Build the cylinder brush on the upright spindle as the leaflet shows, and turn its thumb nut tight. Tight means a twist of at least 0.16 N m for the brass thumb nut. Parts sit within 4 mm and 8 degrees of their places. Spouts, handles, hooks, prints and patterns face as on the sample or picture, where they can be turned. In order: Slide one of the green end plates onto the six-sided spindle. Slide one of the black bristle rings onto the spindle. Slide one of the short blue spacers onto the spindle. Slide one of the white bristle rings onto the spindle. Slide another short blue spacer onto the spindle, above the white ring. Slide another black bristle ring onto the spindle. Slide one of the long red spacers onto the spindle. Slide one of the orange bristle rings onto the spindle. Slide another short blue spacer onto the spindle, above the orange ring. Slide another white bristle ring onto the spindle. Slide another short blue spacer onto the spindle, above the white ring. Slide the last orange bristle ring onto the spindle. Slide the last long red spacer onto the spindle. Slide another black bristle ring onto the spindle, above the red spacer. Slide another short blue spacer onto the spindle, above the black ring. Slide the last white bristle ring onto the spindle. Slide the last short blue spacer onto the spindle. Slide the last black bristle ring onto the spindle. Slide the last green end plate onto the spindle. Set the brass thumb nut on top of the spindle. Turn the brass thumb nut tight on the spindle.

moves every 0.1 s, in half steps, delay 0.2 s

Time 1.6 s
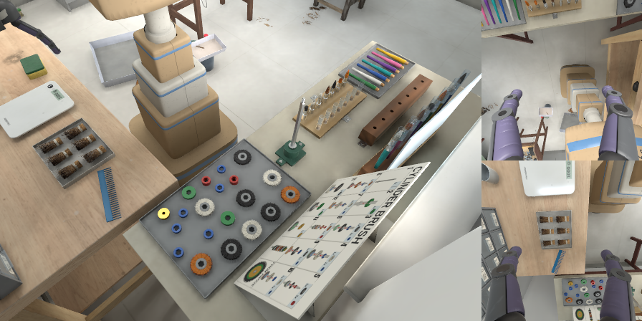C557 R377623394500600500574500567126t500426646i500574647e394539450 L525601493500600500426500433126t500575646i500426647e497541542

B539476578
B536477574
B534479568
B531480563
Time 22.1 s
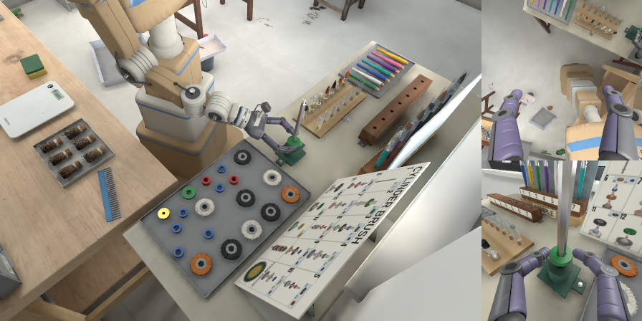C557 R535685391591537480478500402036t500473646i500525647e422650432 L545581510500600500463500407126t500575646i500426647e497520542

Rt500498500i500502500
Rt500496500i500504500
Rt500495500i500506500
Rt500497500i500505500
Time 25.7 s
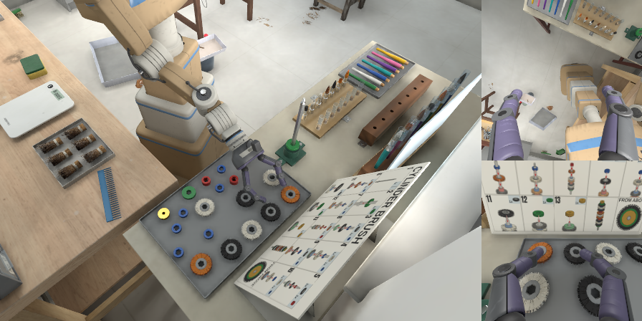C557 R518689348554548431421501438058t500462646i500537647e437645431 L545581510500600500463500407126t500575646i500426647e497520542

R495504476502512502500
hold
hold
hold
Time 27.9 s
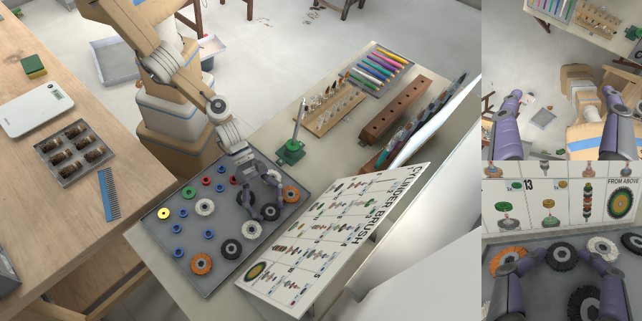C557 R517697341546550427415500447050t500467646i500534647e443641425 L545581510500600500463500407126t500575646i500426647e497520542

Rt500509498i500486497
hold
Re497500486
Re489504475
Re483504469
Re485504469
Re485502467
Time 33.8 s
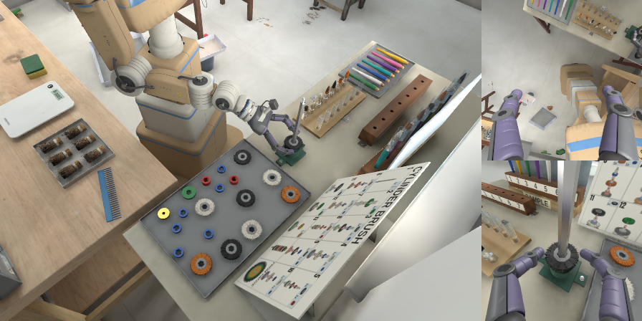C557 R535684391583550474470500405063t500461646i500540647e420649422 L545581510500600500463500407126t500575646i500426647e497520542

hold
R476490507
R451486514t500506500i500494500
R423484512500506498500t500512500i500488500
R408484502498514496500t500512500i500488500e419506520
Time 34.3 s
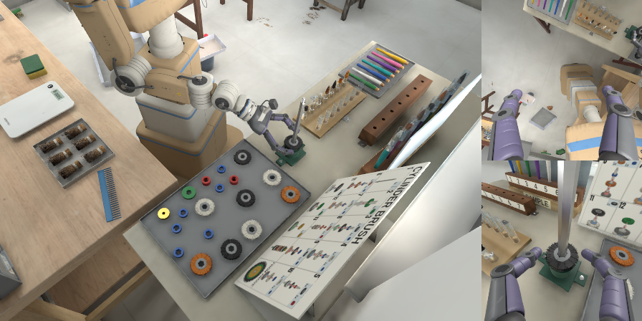C557 R532683392582550474470500405064t500459646i500540647e416650423 L545581510500600500463500407126t500575646i500426647e497520542

R399492483498524494500t500511500i500488500
R397502467496530494500t500503500i500494499
R396512457496534494500t500503500i500496500
R398520455494536494500t500503500i500495499
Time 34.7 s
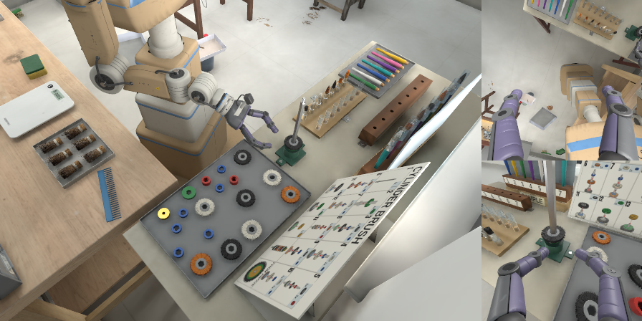C557 R513681390580548464459501409037t500473646i500527647e399651428 L545581510500600500463500407126t500575646i500426647e497520542

R398530455494536494500t500501500i500499500
R406532460494534494500t500504499i500495499
R421532466496528496500t500499500i500501500
R441524475496522498500t500499500
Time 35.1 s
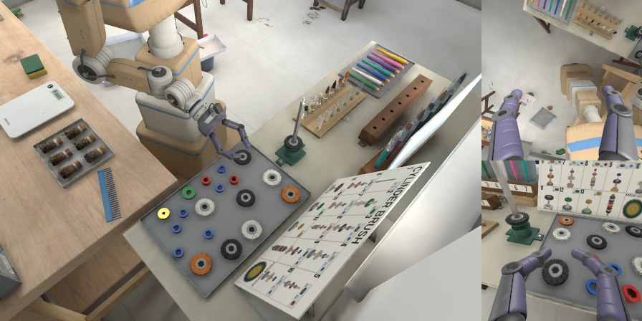C557 R493686380571543444438500421031t500476646i500523646e388649437 L545581510500600500463500407126t500575646i500426647e497520542

R467512486498512498500t500499501
hold
R498498500
hold
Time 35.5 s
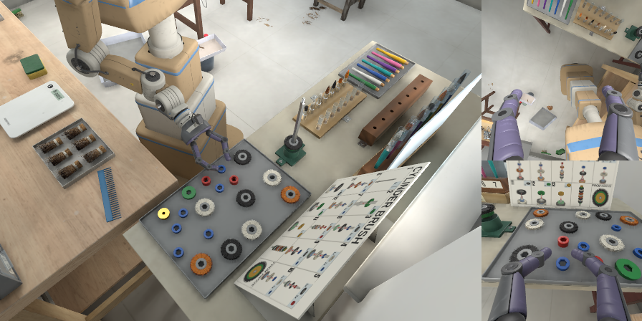C557 R482691376564541435429501430031t500475646i500523646e386648439 L545581510500600500463500407126t500575646i500426647e497520541

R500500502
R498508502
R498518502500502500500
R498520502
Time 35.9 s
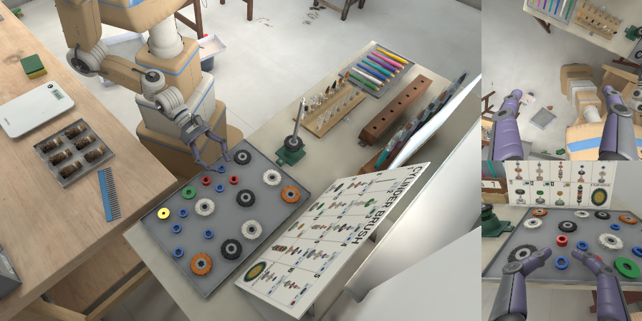C557 R482692376564541435429501430031t500476646i500524646e386648439 L545581510500600500463500407126t500575646i500426647e497520542

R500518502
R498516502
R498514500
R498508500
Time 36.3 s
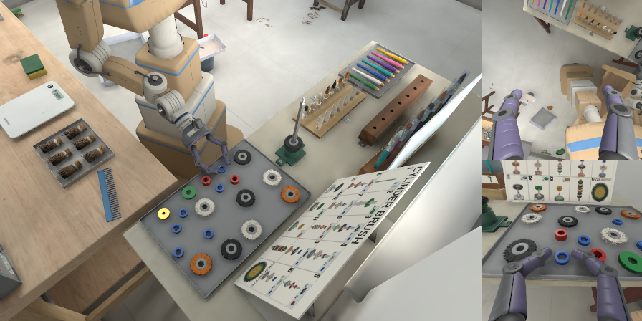C557 R482696376564541434428501430031t500476646i500524646e388648440 L545581510500600500463500407126t500575646i500426647e497520542

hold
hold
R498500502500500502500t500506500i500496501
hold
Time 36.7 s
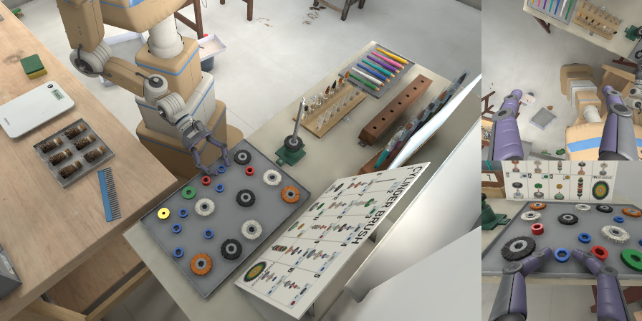C557 R482697376564540434428501430031t500476646i500524646e388648439 L545581510500600500463500407126t500575646i500426647e497520542

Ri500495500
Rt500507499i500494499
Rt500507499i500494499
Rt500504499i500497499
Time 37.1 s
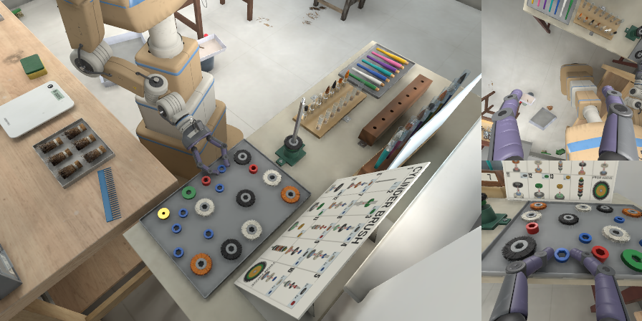C557 R482697376564540435428500430024t500480647i500520647e388648440 L545581510500600500463500407126t500575646i500426647e497520541

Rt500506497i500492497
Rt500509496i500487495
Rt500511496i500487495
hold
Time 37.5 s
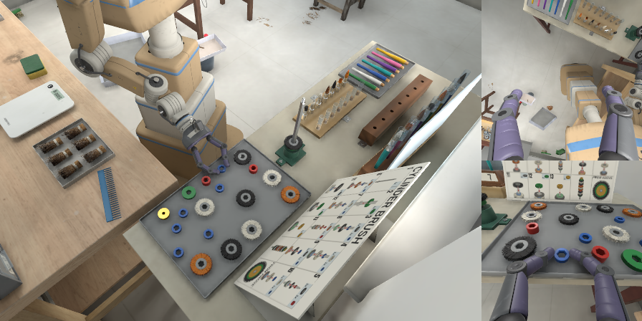C557 R482697376564540435428501430021t500481646i500519646e388648440 L545581510500600500463500407126t500575646i500426647e497520542

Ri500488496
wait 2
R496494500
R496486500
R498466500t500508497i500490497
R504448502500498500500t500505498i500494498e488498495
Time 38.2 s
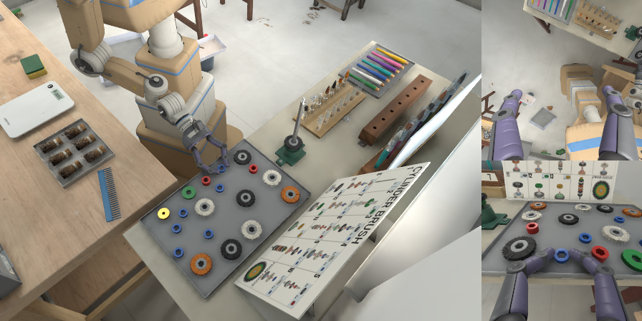C557 R482696376564541434428500430020t500482646i500519646e388648440 L545581510500600500463500407126t500575646i500426647e497520542

R522430505500494500500t500504499i500495499e495500488
R540416508498488500500
R554410508498484500500
R558410511500482500500
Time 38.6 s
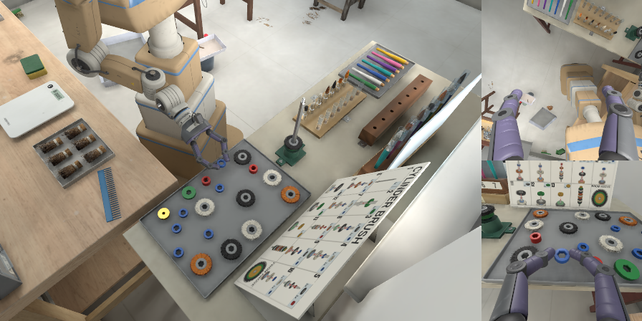C557 R485685376565541436430500428022t500481646i500520647e387648438 L545581510500600500463500407126t500575646i500426647e497520541

R562408511500482498500
R562410511500482498500
R562410511500480500500
R562410511500480500500
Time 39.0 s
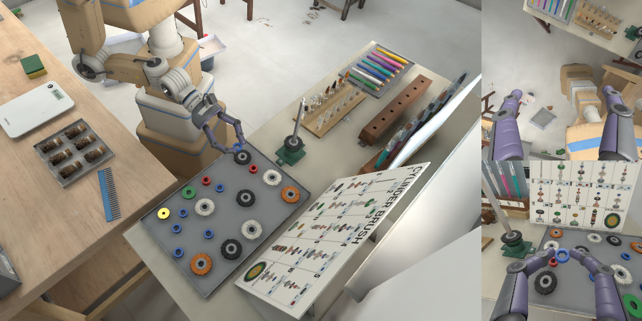C557 R498667378573541445440500420022t500481646i500520647e394650433 L545581510500600500463500407126t500575646i500426647e497520542

R562408511500482500500
R561410513500482500500
R565412515500480498500e575494445
R567418517500480498500e576488449
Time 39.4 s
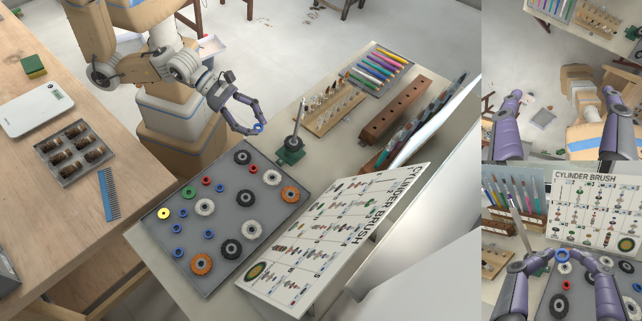C557 R511649381579541455451500413022t500481646i500520647e408651425 L545581510500600500463500407126t500575646i500426647e497520542

R571440525500482500500t500505498i500493498
R572460537500482500500t500506498i500491497
R566482541500484500500t500505498i500493498
R552496536500488498500t500505498i500491497
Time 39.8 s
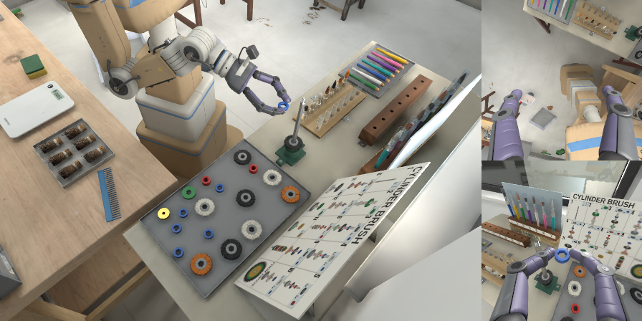C557 R526635385584541465462500407021t500482646i500520647e423648419 L545581510500600500463500407126t500575646i500426647e497520542

R529502523500492498500i500493498
Rt500504499
R498498504
hold
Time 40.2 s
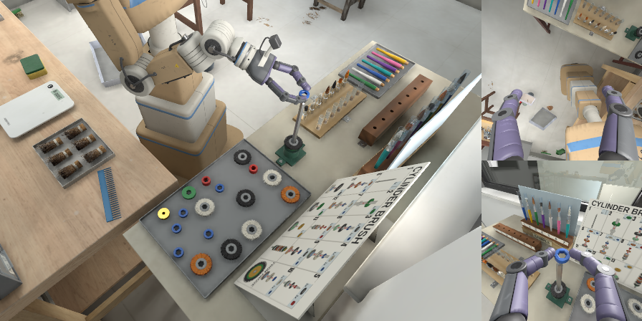C557 R535635391587541472469500405021t500482646i500519647e428647420 L545581510500600500463500407126t500575646i500426647e497520542

Ri500494498
hold
R500508500
R500518502
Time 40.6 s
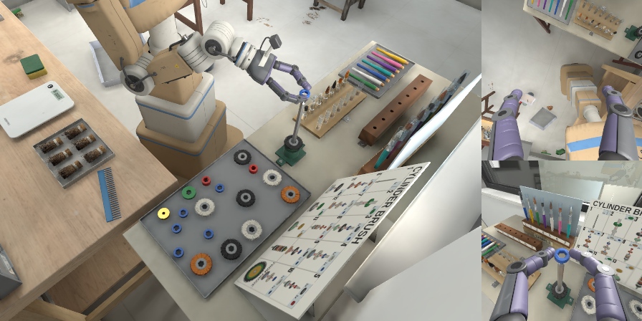C557 R535635391587540472470500405021t500481646i500519646e428647420 L545581510500600500463500407126t500575646i500426647e497520542

R498524502e490502494
R498524502
R498526502
R498528502
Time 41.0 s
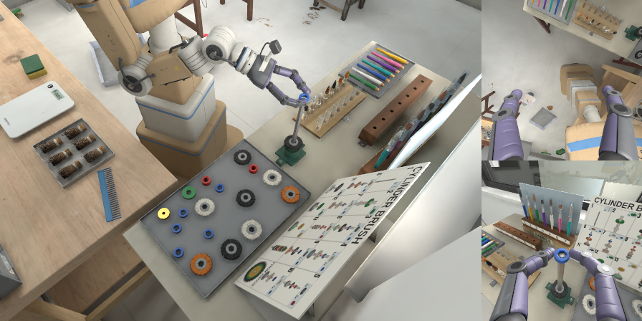C557 R535639391587541472469500405021t500481646i500519646e426648420 L545581510500600500463500407126t500575646i500426647e497520542

R498540502
R498558502
R498576502
R498586500e480504505
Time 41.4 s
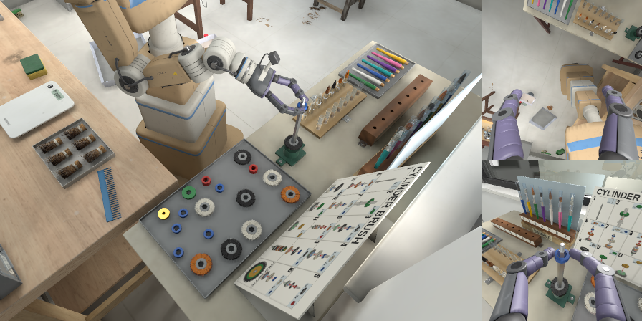C557 R535649391587541472470500405021t500481646i500519646e422649421 L545581510500600500463500407126t500575646i500426647e497520542

R498590500e484502503
R498590502e492502504
R498584502e498502504
R498578502e504500504
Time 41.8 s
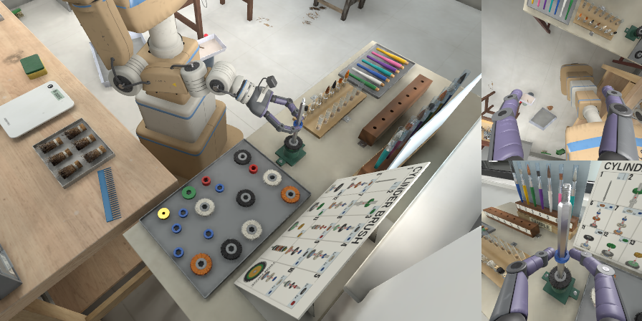C557 R535667391587540472469500405021t500481646i500519646e418650423 L545581510500600500463500407126t500575646i500426647e497520542

R498558502e506498502
R498536502t500503499i500495499e506498500
R498516502t500501500i500498500e506500500
Rt500499500i500501500e504500500
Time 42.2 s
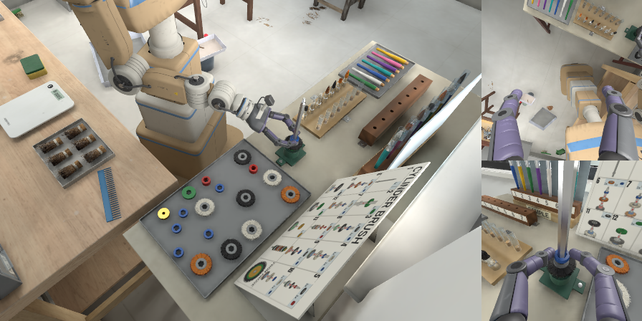C557 R535681391587540472470500405022t500481646i500519646e418650423 L545581510500600500463500407126t500575646i500426647e497520542

Rt500497500i500503500
Rt500495500i500505500
hold
Rt500497500i500502500
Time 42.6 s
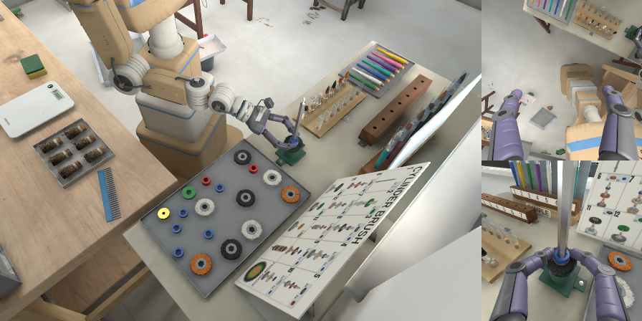C557 R535682391587540472470500405028t500478647i500522647e418650424 L545581510500600500463500407126t500575646i500426647e497520542

hold
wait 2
R480492507t500489500i500511500
R457488512t500487500i500513500
R434484509
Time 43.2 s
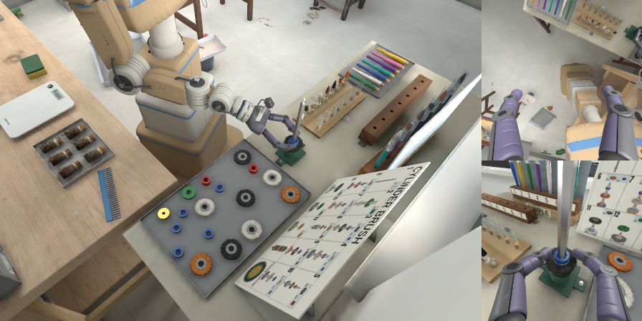C557 R535681391587540472470500405033t500475647i500525647e417650424 L545581510500600500463500407126t500575646i500426647e497520542

R420484498t500495499
R417490470
R420498444e430490459
R423502430e434484447
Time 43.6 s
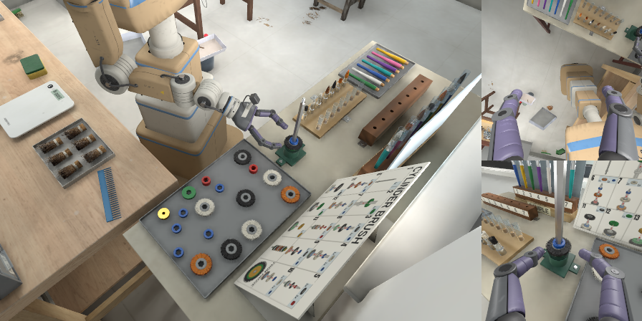C557 R521679392587541472470500405058t500462646i500537647e402651424 L545581510500600500463500407126t500575646i500426647e497520542

R423506426e438480449
R425508428e444476453
R425510428
R427514431
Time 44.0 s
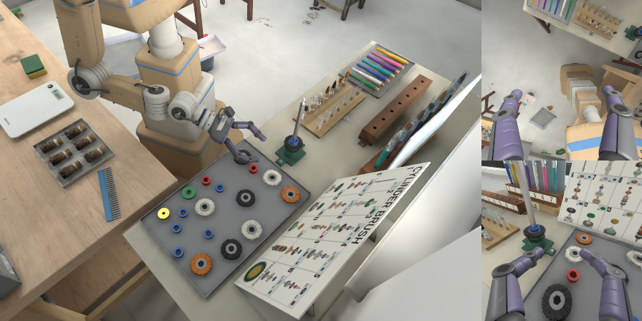C557 R505680377587541472469500405058t500462646i500537647e389647414 L545581510500600500463500407126t500575646i500426647e497520542

R427518431
R427518431
R425520430
R427522433
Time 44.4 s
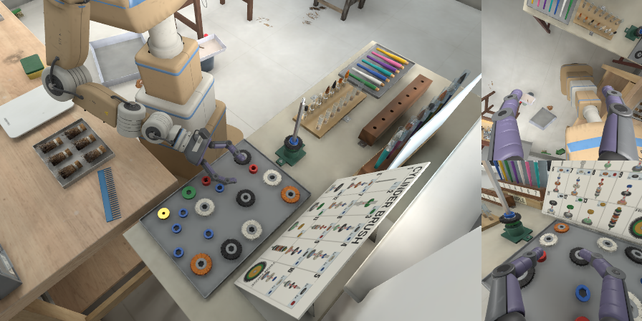C557 R490684362587540472470500405059t500462646i500537647e379641406 L545581510500600500463500407126t500575646i500426647e497520542

R431524435
R442520445
R458512462
R477504481
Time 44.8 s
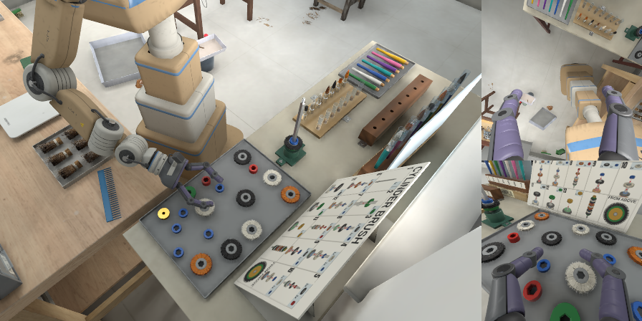C557 R475689347587540472470500405059t500462646i500537647e375636400 L545581510500600500463500407126t500575646i500426647e497520542

hold
hold
hold
hold
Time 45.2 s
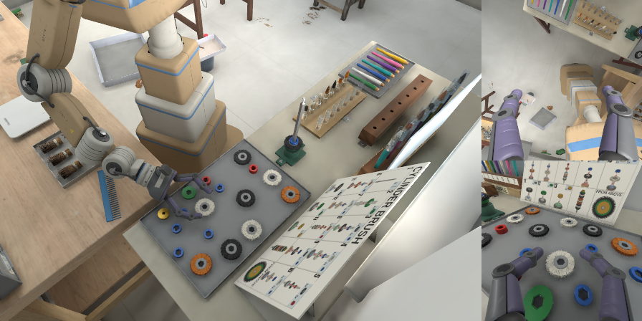C557 R471690344587540472469500405059t500462646i500537647e375635399 L545581510500600500463500407126t500575646i500426647e497520542

hold
R500498504
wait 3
R498512502
R498526502
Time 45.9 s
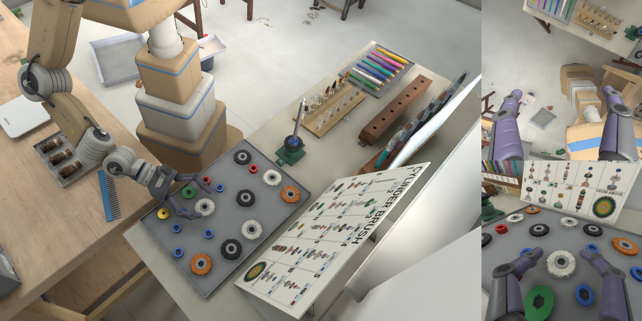C557 R471691344587541472469500405059t500462646i500537647e375636399 L545581510500600500463500407126t500575646i500426647e497520542

R498528502
R498522504
hold
R500502504
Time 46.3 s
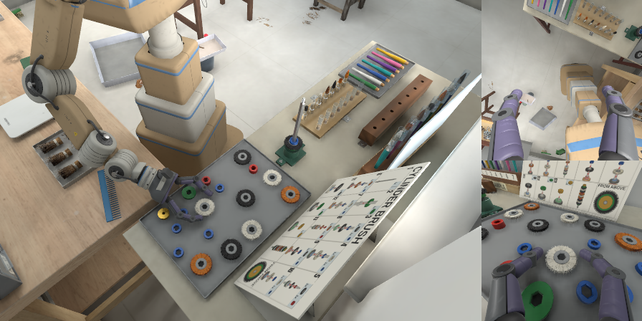C557 R471696344587540472469500405059t500462646i500537647e378637399 L545581510500600500463500407126t500575646i500426647e497520542

hold
Rt500505500i500495500
hold
Rt500505500
Rt500505500i500495500
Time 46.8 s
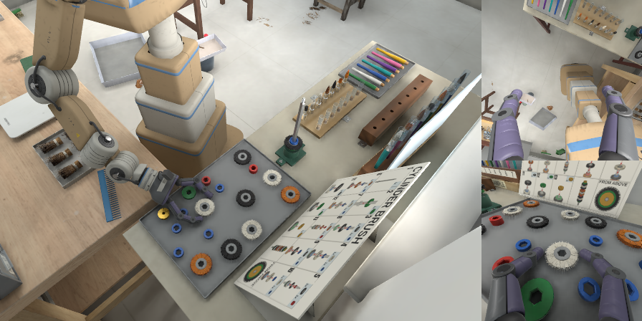C557 R471697344587540472469500405056t500464646i500537647e379637400 L545581510500600500463500407126t500575646i500426647e497520542

Ri500495500
Rt500501500i500498499
Rt500503499i500492498
Rt500507498i500487497
Rt500509498i500485497
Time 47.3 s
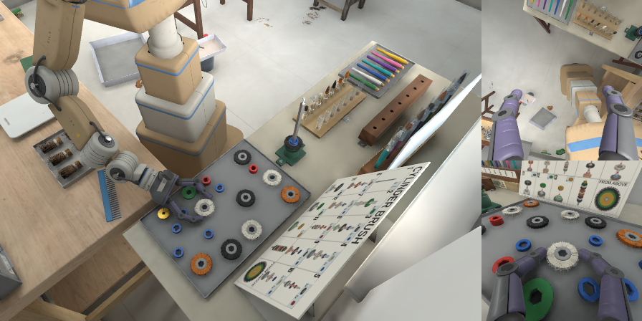C557 R471697344587540472469500405051t500467646i500535647e379637400 L545581510500600500463500407126t500575646i500426647e497520542

R498498502i500487498
Ri500486498
hold
Rt500510498
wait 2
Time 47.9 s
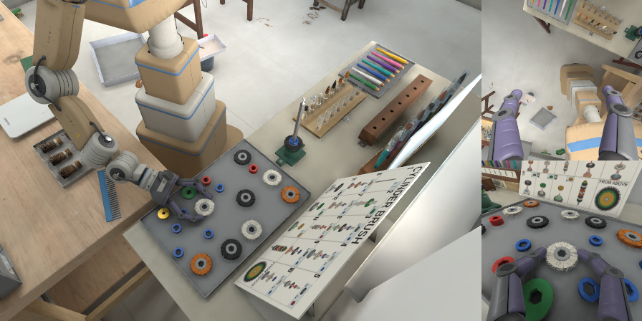C557 R471697344587540472469500405048t500468646i500533646e379637399 L545581510500600500463500407126t500575646i500426647e497520542

R498492502
R500482502
R502462502
R508442506e476484495
R527430519498498500500
R551424532498496500500
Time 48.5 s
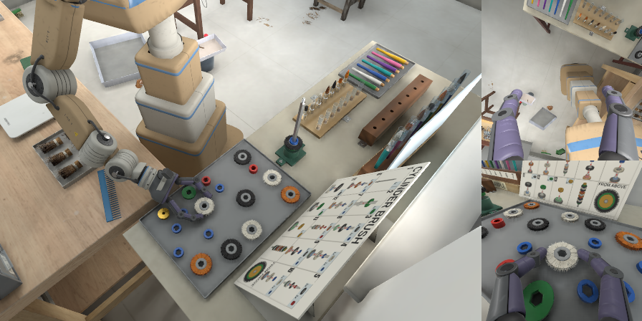C557 R472692344587541472469500405048t500468646i500533647e375636399 L545581510500600500463500407126t500575646i500426647e497520542

R568424543500494500500
R576424548500494500500
R576426548500494498500
R576424548500494498500
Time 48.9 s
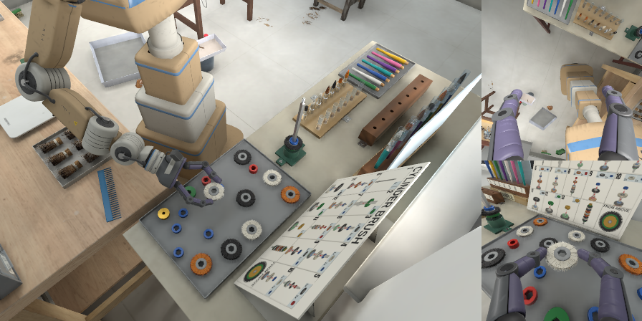C557 R483678350587541474472500404048t500468646i500533647e376635398 L545581510500600500463500407126t500575646i500426647e497520542

R572426549500492500500
R572424549500492500500
R572422551500494500500
R570420553500494500500
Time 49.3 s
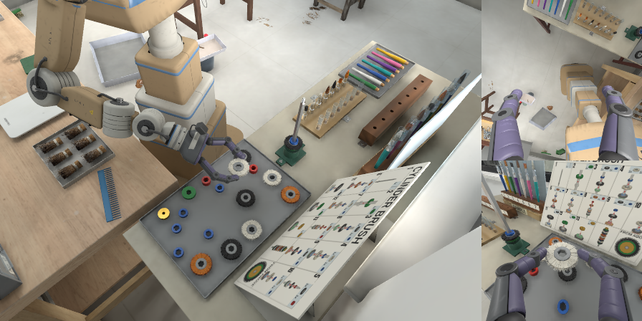C557 R498663360589541478476500403048t500468646i500533647e385637395 L545581510500600500463500407126t500575646i500426647e497520542

R564420553500494498500e565496469
R564418555500494498500
R561422557500494500500
R561428559500492500500
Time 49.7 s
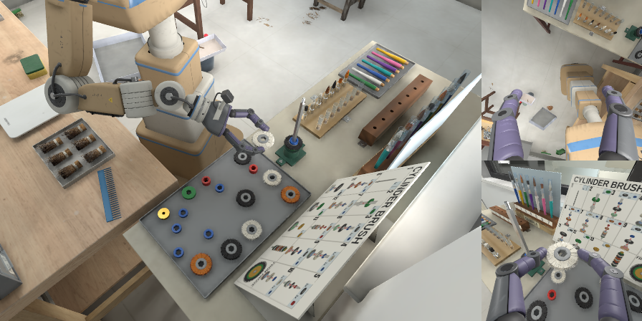C557 R513647371590540481480500402048t500468646i500533647e398637389 L545581510500600500463500407126t500575646i500426647e497520542

R565444563500492500500
R565466563500494500500
R559486557500494500500
R548498548
